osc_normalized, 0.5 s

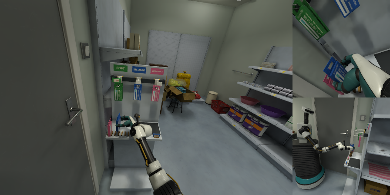R 747 -277 115, 59 75 -30, 78 -62 0, 50, tips 15 14 124, 24 79 125, 6 79 125, -10 41 57, -21 41 52. Base. Head -35 16. Camera 159 -57 602, 73 -54 -41, -56 -82 10

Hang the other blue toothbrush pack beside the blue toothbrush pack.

[-0.123, -0.163, 0.331, -0.010, 0.002, -0.550, 0.28, 0.000, 0.000, 0.000, 0.000, 0.000, 0.000, 0.000, 0.000, 0.000, -0.003, 0.008, -0.007, -0.005, 0.011, -0.009, 0.000, 0.000, 0.000, 0.000, 0.000]
